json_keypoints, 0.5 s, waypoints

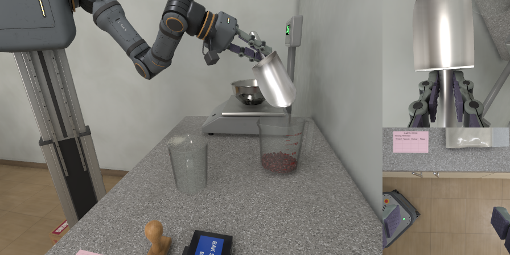R 634 -227 284, 23 27 -94, 70 -71 -4, 106. L 561 528 318, 31 82 -47, -80 -4 -60, 16. Camera 995 91 346, -84 42 -34, 47 88 -9
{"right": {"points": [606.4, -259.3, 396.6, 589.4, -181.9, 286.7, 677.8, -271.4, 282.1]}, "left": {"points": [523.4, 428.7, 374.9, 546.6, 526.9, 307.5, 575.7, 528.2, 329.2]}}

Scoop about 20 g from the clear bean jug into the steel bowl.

{"right": {"points": [606.9, -259.5, 396.8, 589.8, -182.0, 287.0, 678.2, -271.6, 282.2]}, "left": {"points": [553.8, 436.8, 378.7, 577.6, 540.6, 322.4, 597.7, 537.1, 328.5]}}
